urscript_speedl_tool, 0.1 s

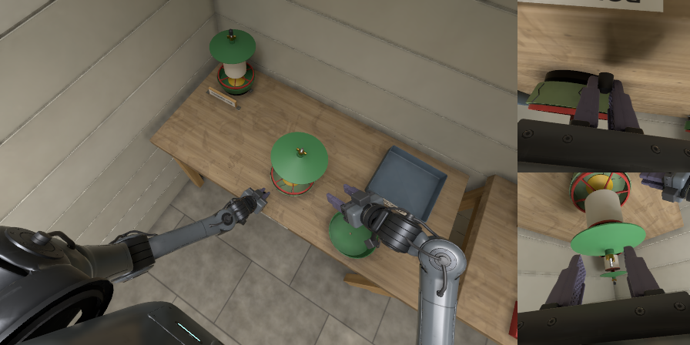R 239 673 193, -33 71 62, -89 0 -46, 50. L 25 970 282, 47 71 53, -74 0 67, 17. Base. Camera 1016, 0 93 36, 100 0 0

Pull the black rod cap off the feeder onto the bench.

speedl(in_tool([0.000, 0.000, 0.000, 0.00, 0.00, 0.00]), a=5) # right
rq_move(119) # right
speedl(in_tool([0.044, -0.001, 0.034, 0.00, 0.00, 0.00]), a=5) # left
rq_move(255) # left
set_base([0.000, 0.000, 0.00])
